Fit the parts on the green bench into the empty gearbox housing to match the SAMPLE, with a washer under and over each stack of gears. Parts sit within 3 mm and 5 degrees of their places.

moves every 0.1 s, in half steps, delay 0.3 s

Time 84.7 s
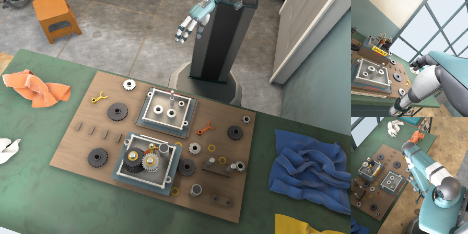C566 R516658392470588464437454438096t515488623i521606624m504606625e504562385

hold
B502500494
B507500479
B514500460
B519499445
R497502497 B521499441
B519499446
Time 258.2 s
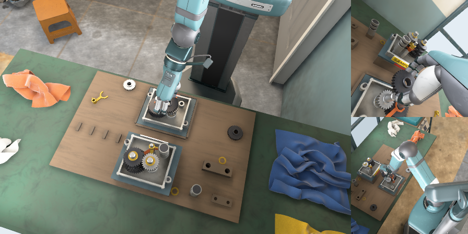C566 R495668333500600499447500415055t515511624i524581625m506581625e526535389

R493516505500502500500
hold
hold
hold
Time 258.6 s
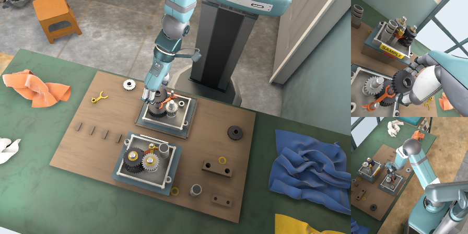C566 R488670340500600500440500420055t514511624i524581625m506581625e521535392

R500508500
R500516500
R500524500
R500526500
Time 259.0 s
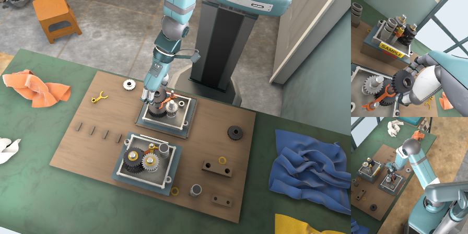C566 R487671341500600500440500420055t514511624i524581625m506581625e520536391

R500536500
R500542500
R500546500
R500544500
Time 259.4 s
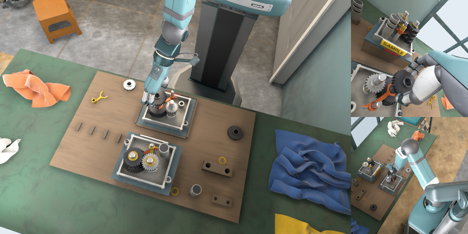C566 R487675341500600500440500420055t514511624i524581625m506581625e518539388

R500534502
R500520502
R500508502
R500502500
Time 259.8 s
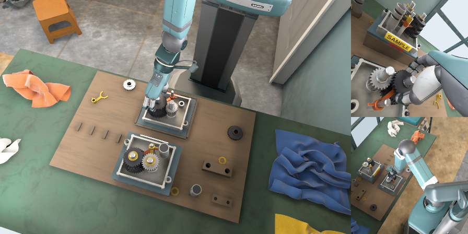C566 R487685340500600500440500420055t514511624i524581625m506581625e515547383

hold
hold
R500500500t500509500i500496500m500495500
Rt500501500i500500501m500499500
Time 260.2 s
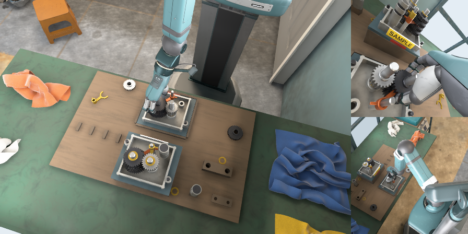C566 R487688341500600500440500420055t514511624i524581625m506581625e513549382

Rt500498500i500502500m500502500
Rt500496500i500504500m500504500
Rt500495500i500507499m500507500
hold
Rt501498500m500503500
Rt501500500i500501500
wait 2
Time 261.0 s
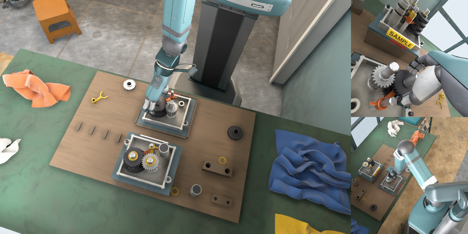C566 R487688341500600500440500420067t514505625i524588625m506588625e514549382

R500492500
R500482500
R500466500
R500450502
R500442500
R500448500
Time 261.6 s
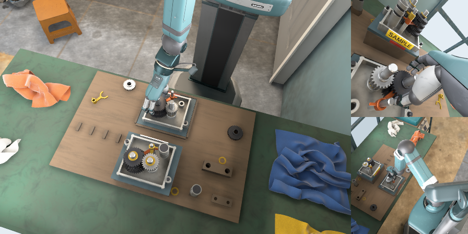C566 R487686340500600500440500420068t515505625i524589625m506588625e514548383

R500466500
R500484500
hold
hold
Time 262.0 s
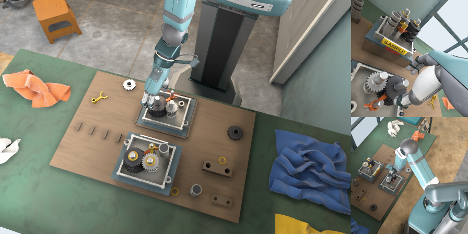C566 R487677341500600500440500420068t515505625i524589625m506588625e518540388

R489482504500502502500t500505500i500493500m500494500
R475464509497506503500t500511500i500487500m500488500
R445470518492512506500t500511500i500487500m500488500
R418494526488518509500t500511500i500488500m500488500
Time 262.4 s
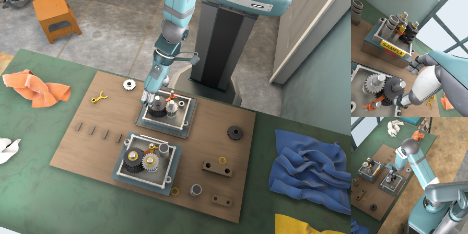C566 R487674341500600500440500420068t515505625i524589625m506588625e519538390

R403514531485522513500t500510500i500495500m500493500
R400522533484522517500t500509500i500495500m500495500
R400526535483520521500t500503500i500496500m500496500
R401528537483520521500i499500500m500499500
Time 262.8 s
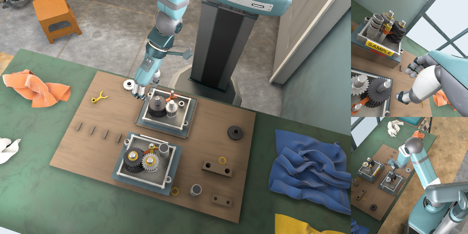C566 R477669343496600495434493425044t515516625i524574625m506575625e517536394

R402532535483518523500t500504499i499497500m500497499
R402534535483518523500t500501500i499500500m500499500
R404536533485516521500t500507498i500496499m500497499
R407540532487516520500t501512497i500494498m500494498
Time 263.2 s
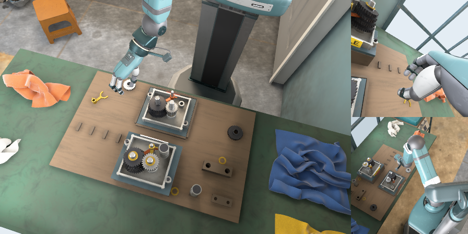C566 R460673348484598486426479436031t515523625i524569625m506570625e505545395

R417546530490514518500t499500500i501500500m500501500
R431552525493510515500t500496501m500502501
R458552515496506509500t499493502
R482546506
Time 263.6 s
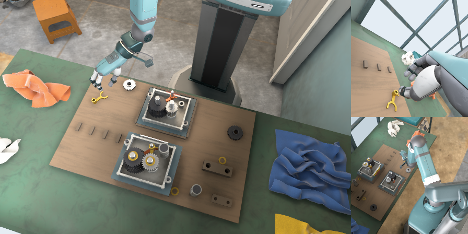C566 R440680354469593478423462448025t515527624i523567625m506567625e493558396

R497528503
hold
hold
hold
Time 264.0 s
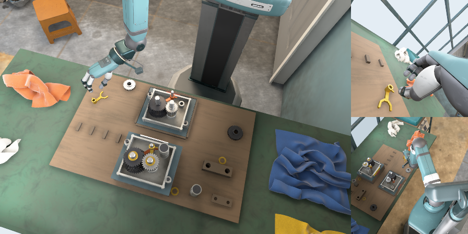C566 R428691358460589477424454455027t515526624i524568625m506568625e486571397

R498522502
R497544503500502500500
R497552503
R498544502
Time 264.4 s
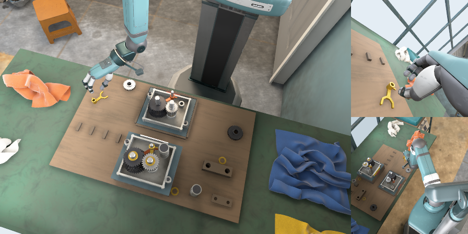C566 R428692358460588477424453455028t515525625i524568625m506568625e485573397

R500530500
R502520498
R509510486500496500500
R519504471500494500500
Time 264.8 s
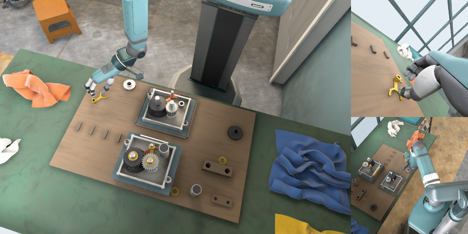C566 R427700359460589477423453455028t515525625i524568625m506568625e483581396

R519500461500492500500
R514500458500492500500t501499500
R506500456500492500500
R500500457498494500500t501498500
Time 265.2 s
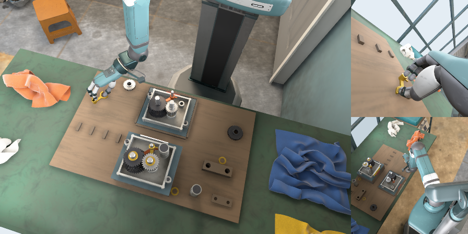C566 R429704356460588476425453454027t514526624i524568625m506568625e484584394

R491500457498494500500t501498500
R485500460
R477500464500496500500
R472500469
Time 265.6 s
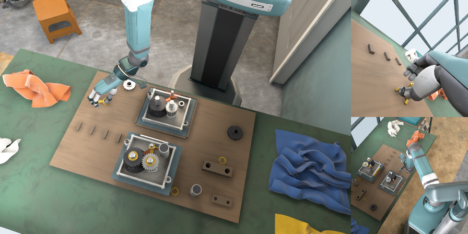C566 R430704348462588474427453450027t515526624i524568625m506568625e486584390

R467500474
R464500479
R460502489500502502500
R458502496500504502500t500500501
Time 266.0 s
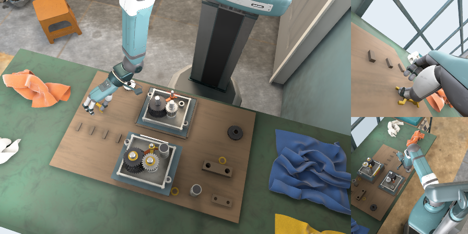C566 R426704340462588473428453448028t515525624i524568625m506568625e487586388

R458500503500504500500
R459500507500506500500
R469502511
R479500512
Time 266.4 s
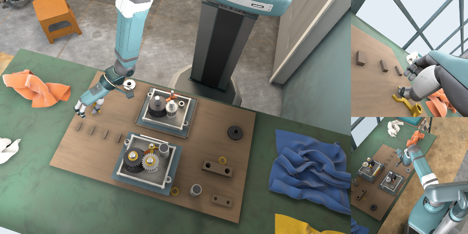C566 R418704337461588473428453449028t516525624i524568625m506568625e486590389

R490498506500502500500
R496492501t498498499
R500470500503500497500
R505446505507500489500t499500499
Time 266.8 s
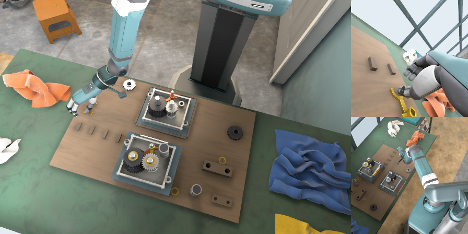C566 R412704339461588474426453451027t516526625i524568625m506568625e484591391

R515434522519502471500
R528436539529502455500t500501500
R539450554532504450500
R542468557529504453500
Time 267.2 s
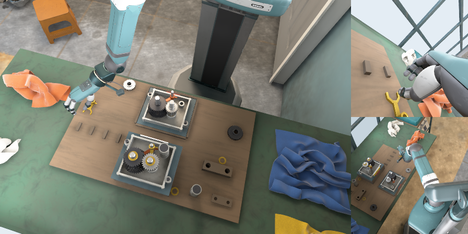C566 R412698340464590476424457451028t515525624i524568625m506568625e485585392

R529498542520504468500
R514522520510502484500
R505526507
hold
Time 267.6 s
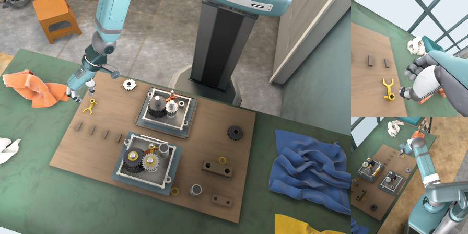C566 R419689348489599493416487448028t515525624i524568625m506568625e488566396

hold
R500500500
R498504498
R495522497
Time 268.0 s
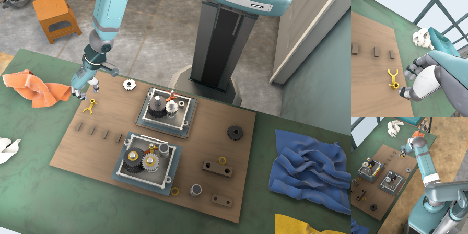C566 R422692352500600500414499448027t515526624i524568625m506568625e488567397

R493540494
R495552497
R498550498
R500540500500500500500
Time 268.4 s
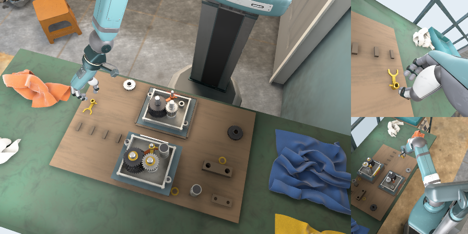C566 R421693352500600500414499448027t515526624i524568625m506568625e487568396

R500526500
R500514500
hold
R500500500
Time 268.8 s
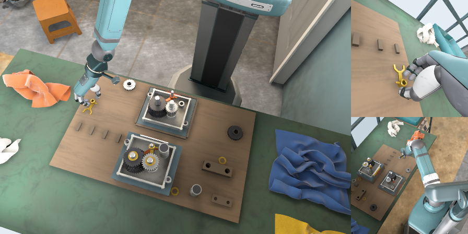C566 R421703352500600500414500448027t515526624i524568625m506568625e485577395

hold
Rt500504500i500496500m500495500
hold
Ri500496500m500495500
Rt500503500i500496500m500495500
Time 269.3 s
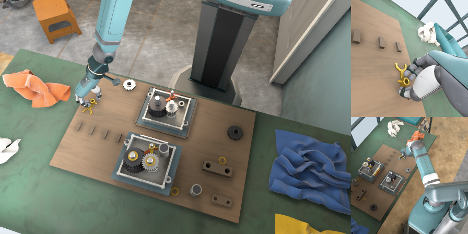C566 R421705352500600500414500448027t515526624i524568625m506568625e484578395

Rt500503500i500496500m500495500
Ri500496500m500495500
Rt500503500i500496500m500495500
Rt500503500i500495500m500495500
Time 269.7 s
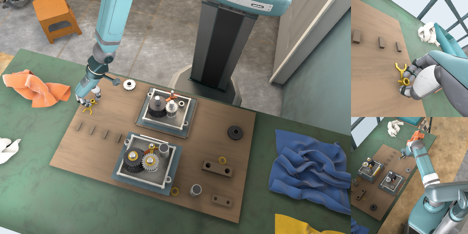C566 R421705352500600500414500448018t515530624i524564625m506562625e484578395

Rt500501500i499500500m500499500
Rt500505498i499498499m500498498
Rt501510497i499496498m500497497
Rt501513496i499494498m500495497
R500498500
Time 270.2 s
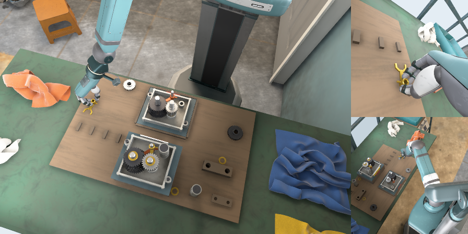C566 R421705352500600500414500448011t515531624i525559626m506557626e484578395

R500486500
R504470501i499494498
R523450499500498500500i498493498
R546438498500496500500
R570436498500494500500
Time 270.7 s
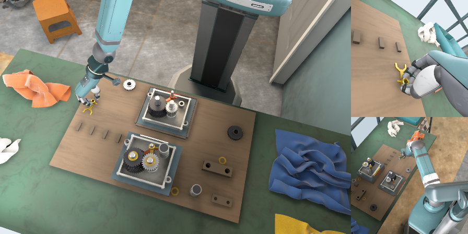C566 R421704352500600500414500448009t515534624i524560625m506556624e485577395

R589442498500492500500
R599448496498490500500
R604452495498490500500
R606454495498488500500
